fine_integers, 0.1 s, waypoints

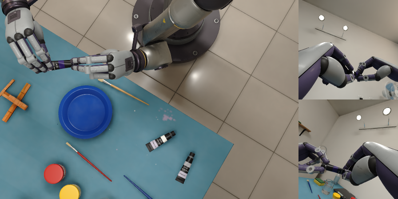R 709 16 993, 36 79 -50, 35 38 86, 2, tips 16 38 137, 23 57 138, 5 57 138, -12 56 133. L 658 69 980, 67 -74 5, -32 -35 -88, 7, tips 16 -35 136, 23 -60 138, 5 -59 137, -11 -27 71. Camera 716 344 1683, -13 -10 -99, -61 79 0
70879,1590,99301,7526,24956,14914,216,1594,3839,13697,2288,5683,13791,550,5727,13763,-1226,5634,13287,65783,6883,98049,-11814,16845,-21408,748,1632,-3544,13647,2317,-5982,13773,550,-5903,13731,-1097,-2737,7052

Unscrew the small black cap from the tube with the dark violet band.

70899,1584,99259,7574,24925,14934,0,1824,6630,12600,2190,4183,13141,550,5272,13508,-1111,5136,12944,65827,6829,98155,-21853,12869,-25227,0,1813,-4610,13357,2314,-5449,13589,550,-5308,13445,-1093,-2738,7036
